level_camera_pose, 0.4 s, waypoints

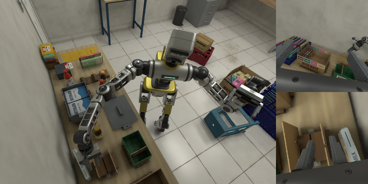R -155 918 154, 24 87 -44, -88 1 -47, 30. L 535 570 354, -68 7 -73, -73 5 68, 110. Base. Camera 1067, 7 81 59, 100 -9 0
R461730289524587456412501453030 L634643338432507427427505568110 B500500500

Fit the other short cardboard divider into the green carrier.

R461745289524587456412501453030
